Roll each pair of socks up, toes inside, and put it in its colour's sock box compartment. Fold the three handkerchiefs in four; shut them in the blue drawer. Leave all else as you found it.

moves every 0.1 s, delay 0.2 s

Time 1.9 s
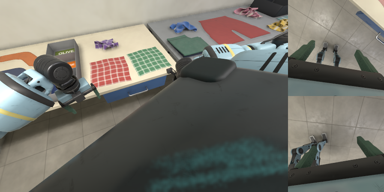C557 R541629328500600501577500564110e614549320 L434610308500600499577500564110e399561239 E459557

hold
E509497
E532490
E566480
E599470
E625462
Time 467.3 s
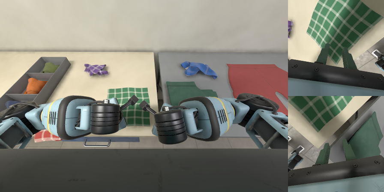C554 R518610299508587549544453576035e586578290 L472610307494587549541547422035e400579287 E500554

R481504502493515504500e479496507 L497501531494485494500e499477510
R481504502493514504500e480493507 L498501531494485494500e502485507
R481505502493514504500e482493506 L498502530494485494500
R481506502492515504500e482493506 L498503529494485494500
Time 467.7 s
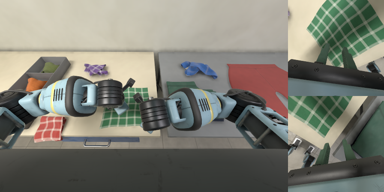C554 R510612301512592537563464569035e577576294 L471611320491591540561537430035e400570291 E500554

R480505502492515504500e482492506 L499502528495485495500
R479506501493514503500e482492505 L500503527495485495500
R479506501494514504500e483492504 L500503526496485494500
R479507501494515505500e485493503 L500505526497484494500
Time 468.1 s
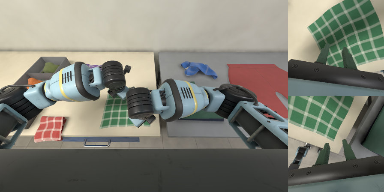C554 R502614301514596523578475557035e569572296 L471612332490595529578525443035e404570293 E500554

R479509501495515505500e486494503 L500509526498484494500
R478510502496515505500e485495502 L502511526499484494500
R477512501496515505500e485503499 L502515525499484494500
R477514500496515505500e485510496 L502517525499484494500
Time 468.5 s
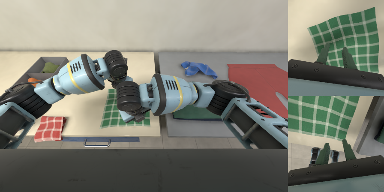C554 R493618302511598513591484540035e562570298 L471615344493597522591515462035e409572294 E500554

R476516501496515506500 L502519524499484494500
R476516501496515506500 L502521523499485494500
R477517500496515505500 L503522521499485494500e519512500
R481514500497512504500 L503519517500488496500
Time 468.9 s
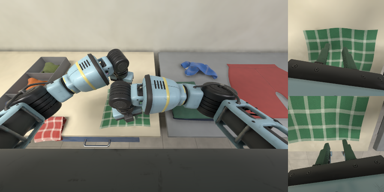C554 R482624303505600505598494519035e556575295 L473623354496598519599506485035e416575295 E500554

R486510500498508503500 L502514512500491497500
R493505500499504502500 L501507506500495498500
R497502500
hold
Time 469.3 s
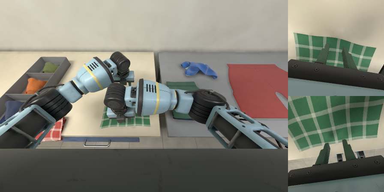C554 R475629303501600500600499503035e551579293 L474630361499599517600500502035e421578295 E500554

R500500500500500500500
hold
R501502500 L500502500
R501505500 L500504500
R501508500 L501507500
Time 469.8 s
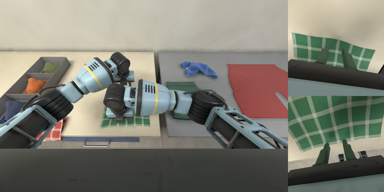C554 R475630303500600500600500502035e551579293 L474631361500599517600500502035e421578295 E500554

R501509500 L501509500
R501510500 L501510500
R501510501 L500509500
R500508501 L500508500
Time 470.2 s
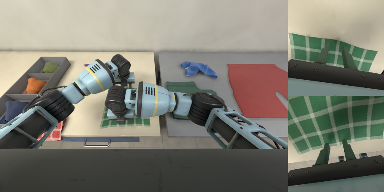C554 R475633303500600500600500502035e552581292 L474634361500599517600500502035e422579294 E500554

R500506500 L501506500
L501503500501500500500
hold
hold
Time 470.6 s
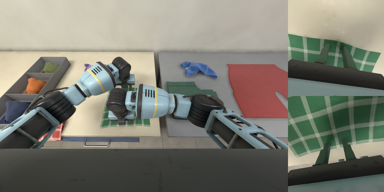C554 R475636303500600500600500502035e552582292 L474637361500598518600500502035e423580294 E500554

R500500500
hold
R500501500 L500501500
R500503500 L500502500
R500504500 L500503500
R500503500 L500502501
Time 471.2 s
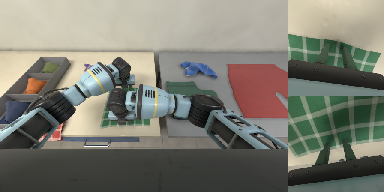C554 R475636303500600500600500502035e552582292 L474637361500598518600500502035e422580294 E500554

R500503500 L500503501
R500504500499500500494 L500503501500500500494
R500503500
hold
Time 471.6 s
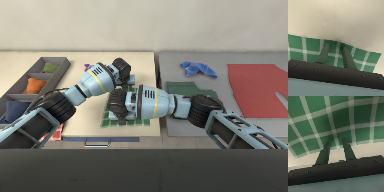C554 R475637304500600500600500502030e551582292 L474637362500598518600500502030e423580294 E500554

hold
R500503500500500500495 L499503500500500500495
hold
R500503500500500500493 L499503500500500501493
hold
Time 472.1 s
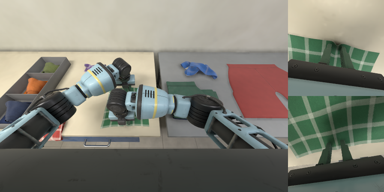C554 R475637304500600500600500502025e551582292 L474637361500598518600500502025e423581294 E500554

R501502500
L499503500499500500500
R501503500499500500495 L499503500499500500495
hold
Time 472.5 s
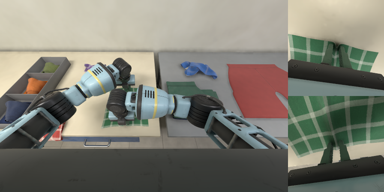C554 R475637303500600500600500502018e551582292 L474637361499598518600500502018e423580294 E500554

R500503500500500500493 L499503500500500500493
R500503500500500500493 L499503500500500500493
R500503500500500500495 L499503501500500500495
hold
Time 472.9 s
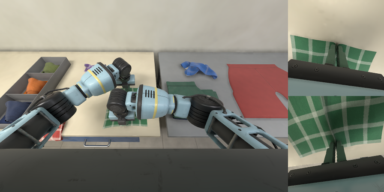C554 R475637304500600500600500502003e552582292 L474637361500598518600500502003e423580294 E500554

hold
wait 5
R500498500 L499498500
R500492500 L499493500
R500484500499500500500 L500484501
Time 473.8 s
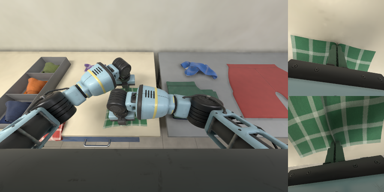C554 R475637304500600500600500502002e552582292 L474637361500598517600500502002e423580294 E500554

R500479499 L501478500
R500477499 L500477499
R499477499 L500478499
R499478499 L500478499
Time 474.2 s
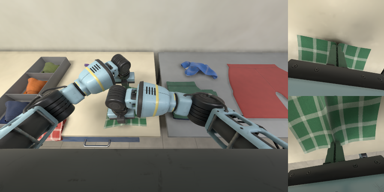C554 R475630303500600500600500502002e552579293 L474630361500598518600500502002e421578295 E500554

R499478498 L500478499
R499478497 L500479498
R499479497500501500500e497487505 L500479497
R499479496e498482507 L500479495500501500500
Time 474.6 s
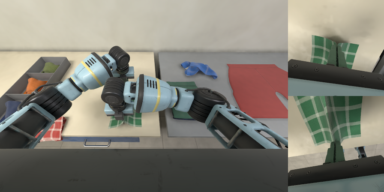C554 R475621303500600500600500502002e551576294 L474622361500598518600500502002e420575296 E500554

R499479493499501500500e499478508 L500479493
R499479491499501500500e499476508 L500480492500501500500
R499479491e499476507 L500480491
R499480490500501500500e498481505 L500480489500501500500
